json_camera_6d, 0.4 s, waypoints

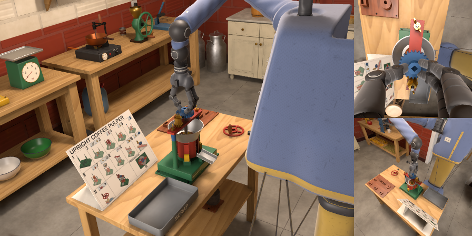R 32 -48 1680, 8 88 47, 85 19 -50, 20, tips 0 -21 176, 15 22 177, -15 21 177. Base. Camera 1057, -6 -88 -47
{"arm": {"position": [0.032, -0.048, 1.680], "rotation": [0.529, -0.441, 0.725, 0.845, 0.193, -0.498], "gripper": 0.020, "thumb": [0.000, -0.021, 0.176], "index": [0.015, 0.022, 0.177], "middle": [-0.015, 0.021, 0.177]}, "base": [0.000, 0.000, 0.000]}

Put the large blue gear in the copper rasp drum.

{"arm": {"position": [0.032, -0.046, 1.682], "rotation": [0.529, -0.441, 0.725, 0.845, 0.194, -0.499], "gripper": 0.005, "thumb": [0.000, -0.003, 0.168], "index": [0.015, 0.006, 0.172], "middle": [-0.015, 0.006, 0.172]}, "base": [0.000, 0.000, 0.000]}
